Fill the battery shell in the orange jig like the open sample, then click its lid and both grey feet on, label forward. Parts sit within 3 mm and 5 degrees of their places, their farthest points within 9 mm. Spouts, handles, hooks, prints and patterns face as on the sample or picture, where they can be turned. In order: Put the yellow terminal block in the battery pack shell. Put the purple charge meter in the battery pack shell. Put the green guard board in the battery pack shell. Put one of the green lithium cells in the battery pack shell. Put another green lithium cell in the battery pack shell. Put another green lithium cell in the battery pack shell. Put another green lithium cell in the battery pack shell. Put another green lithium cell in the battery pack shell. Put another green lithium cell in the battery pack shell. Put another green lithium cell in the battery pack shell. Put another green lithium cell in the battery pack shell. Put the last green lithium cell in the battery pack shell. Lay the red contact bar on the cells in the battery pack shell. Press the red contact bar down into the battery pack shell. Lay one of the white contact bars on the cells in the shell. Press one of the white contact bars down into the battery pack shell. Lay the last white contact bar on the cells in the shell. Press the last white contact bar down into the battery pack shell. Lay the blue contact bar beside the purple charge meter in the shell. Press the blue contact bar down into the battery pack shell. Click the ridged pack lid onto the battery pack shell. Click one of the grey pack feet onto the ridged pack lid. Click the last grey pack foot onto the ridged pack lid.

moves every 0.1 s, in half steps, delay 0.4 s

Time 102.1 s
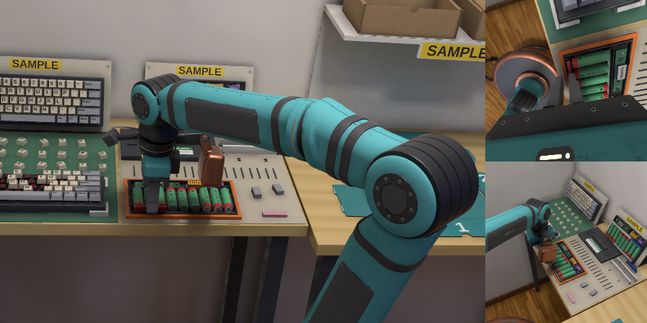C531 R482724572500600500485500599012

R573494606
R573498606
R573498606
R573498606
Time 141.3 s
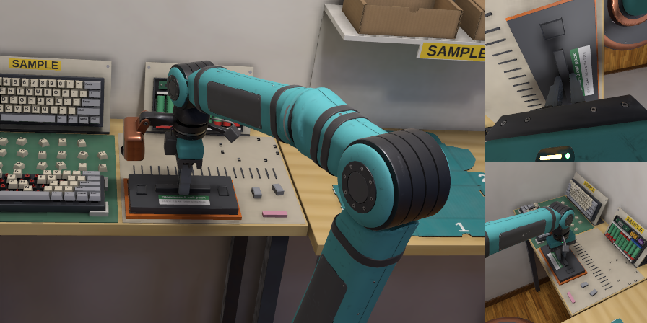C531 R496723590500600500515500401015

R501498497
R501494497
hold
R501492497
hold
hold
R501494497500500500523
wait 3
R502490499
R502476499
R511466501
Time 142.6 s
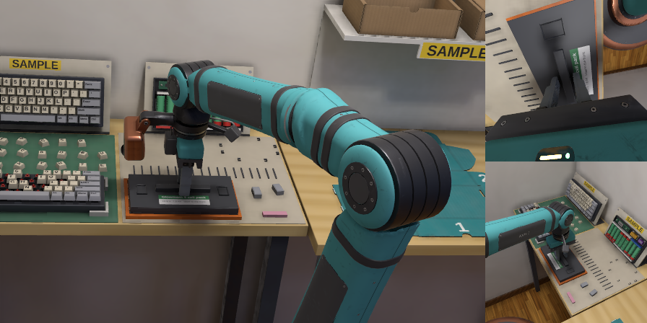C531 R496723590500600501515501401037

R525470505
R551480513500498500500
R577488523
R598492529499498498500
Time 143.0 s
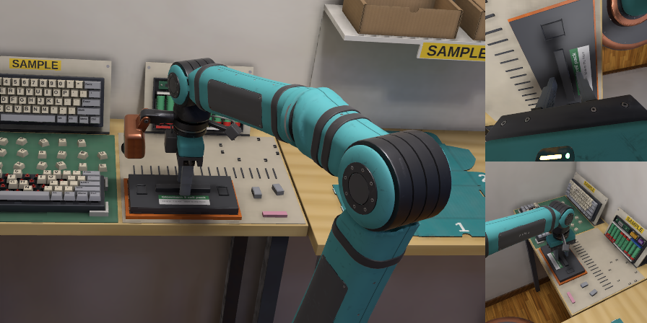C531 R496721590500600500515500401038

R612496533499498498500
R614500534501496497500
R612506535
R598514529
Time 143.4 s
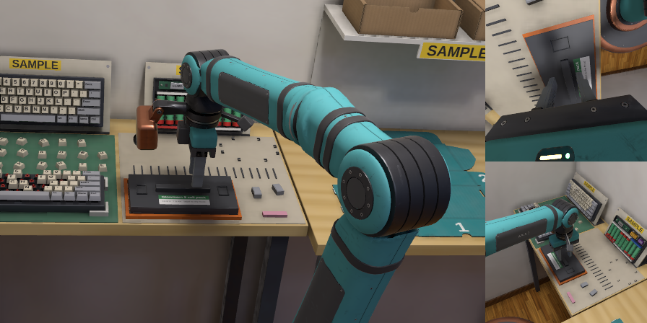C531 R503717592499600500516500401038

R576524521499498498500
R551526513
R525522506
R509516501
